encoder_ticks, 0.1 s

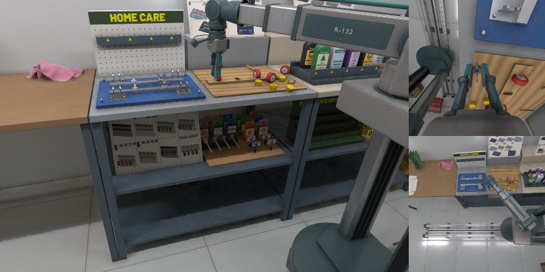R joints 52 93 79 79 0 -93 -63, 428 -487 903, 0 0 -100, 19 -98 0, 17. Torso joints 605. Base. Camera 744 518 1202, -23 -84 -49, -97 25 1
2641,3110,79,79,2046,986,1330,17,605,0,0,2048

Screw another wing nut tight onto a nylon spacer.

2591,3106,114,114,2046,990,1181,0,605,0,0,2048
